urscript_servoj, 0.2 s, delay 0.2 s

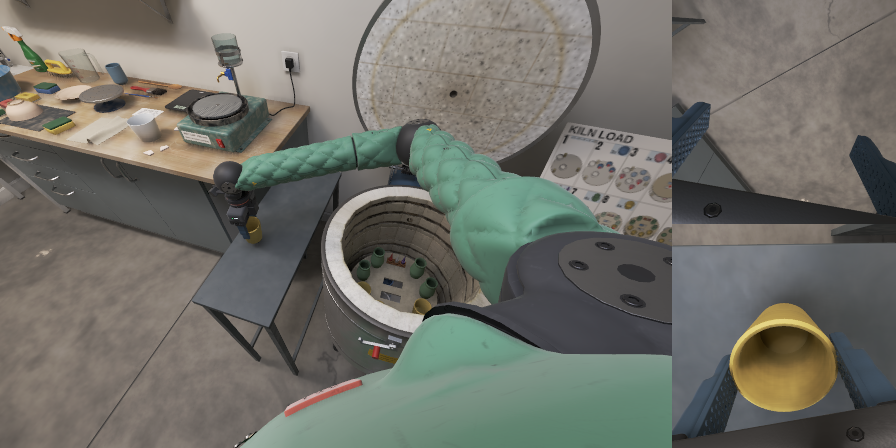R joints 69 33 -90 99 -110 81 13, 743 -62 594, 0 0 -100, 82 -58 0, 70. L joints 150 87 -129 103 97 -109 16, 593 693 1052, 0 0 -100, 0 100 0, 110. Torso joints 802. Base. Head -30 50. Camera 130 -33 1267, 55 -32 -77, -50 -87 1
servoj([1.2098, 0.5800, -1.5756, 1.7317, -1.9119, 1.4130, 0.2205]) # right
rq_move(93) # right
servoj([2.6125, 1.5216, -2.2544, 1.7949, 1.6926, -1.9037, 0.2776]) # left
rq_move(0) # left
set_torso([0.802])
set_base([0.000, 0.000, 0.0000])
set_head([-0.5239, 0.8729])

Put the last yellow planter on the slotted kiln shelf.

servoj([1.2331, 0.7436, -1.5750, 1.9206, -1.8917, 1.4331, 0.2411]) # right
rq_move(106) # right
